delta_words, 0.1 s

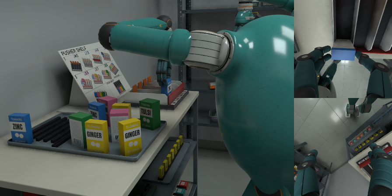R 411 153 1334, 0 100 1, -86 1 -51, 126, tips 0 -75 146, 12 74 147, -12 74 147. L 69 280 1286, 1 100 -1, 34 0 94, 61, tips 0 40 146, 12 -38 147, -12 -38 147. Base. Camera 400, -1 27 96, 100 4 0

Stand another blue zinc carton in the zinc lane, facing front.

R right 0 L left 1 up 14 near 1 open 6t500502500i500498500m500498500
